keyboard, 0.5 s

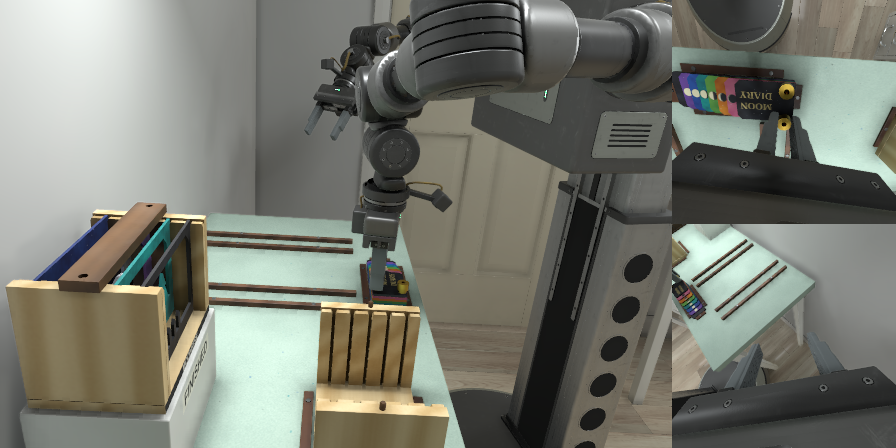R -17 274 1266, -39 71 -59, -84 -1 54, 63. L 89 388 748, 0 100 0, -17 0 -99, 17. Camera 441, 2 37 93, 100 -6 0

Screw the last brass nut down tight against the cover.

L> e53 x7
